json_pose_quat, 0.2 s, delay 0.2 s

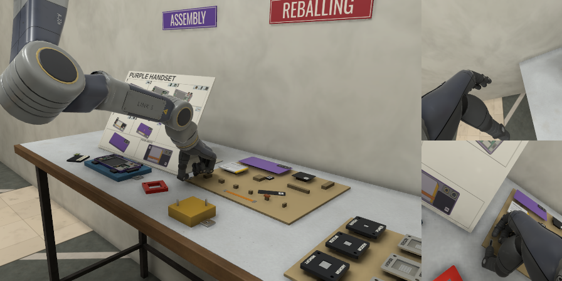R 333 -402 7, 5 17 -98, 96 -26 0, 11, tips 18 29 107, 17 65 108, 6 44 74, -9 40 65, -21 39 59. L 493 278 446, 0 0 -100, -100 0 0, 96, tips 15 12 123, 21 -106 124, 4 -106 125, -13 -107 122, -28 -104 102. Base. Camera -424 -785 335, 89 38 -25, 40 -92 1
{"right": {"position": [0.333, -0.402, 0.007], "rotation": [0.053, -0.792, -0.605, -0.070], "gripper": 0.011, "thumb": [0.018, 0.029, 0.107], "index": [0.017, 0.065, 0.108], "middle": [0.006, 0.044, 0.074], "ring": [-0.009, 0.040, 0.065], "little": [-0.021, 0.039, 0.059]}, "left": {"position": [0.493, 0.278, 0.446], "rotation": [0.002, 0.707, -0.707, -0.001], "gripper": 0.096, "thumb": [0.015, 0.012, 0.123], "index": [0.021, -0.106, 0.124], "middle": [0.004, -0.106, 0.125], "ring": [-0.013, -0.107, 0.122], "little": [-0.028, -0.104, 0.102]}, "base": [0.000, 0.000, 0.000]}

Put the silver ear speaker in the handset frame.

{"right": {"position": [0.334, -0.402, 0.005], "rotation": [0.052, -0.792, -0.605, -0.070], "gripper": 0.007, "thumb": [0.018, 0.033, 0.107], "index": [0.018, 0.060, 0.108], "middle": [0.006, 0.044, 0.073], "ring": [-0.009, 0.040, 0.066]}, "left": {"rotation": [0.002, 0.707, -0.707, 0.000]}}
